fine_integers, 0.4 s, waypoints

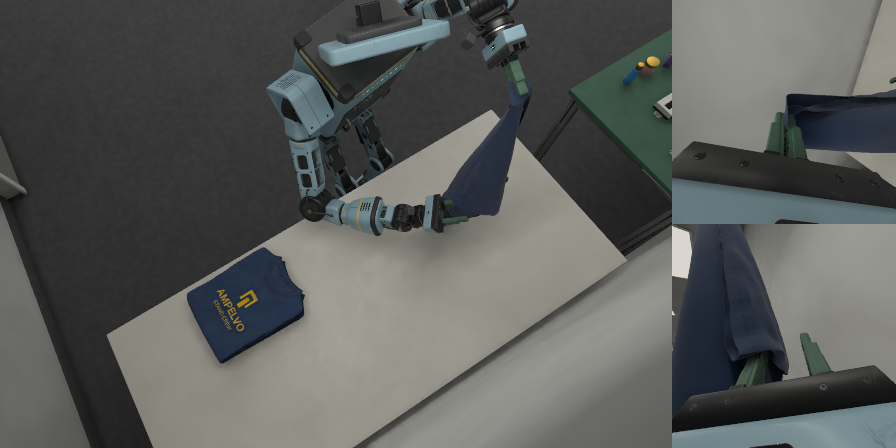R 616 -109 346, 63 52 58, 64 -77 -1, 45. L 567 -7 770, 87 -32 -38, -35 13 -93, 3. Base. Camera 804 -687 1623, -30 20 -93, 66 75 -5
61551,-10885,34560,-11466,-4028,-22165,4468,56664,-668,77019,-12456,17903,-11999,271,0,0,0

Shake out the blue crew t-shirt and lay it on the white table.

60656,-11426,34822,-11466,-4020,-22162,3513,56649,-655,77049,-12456,17890,-12004,0,0,0,0
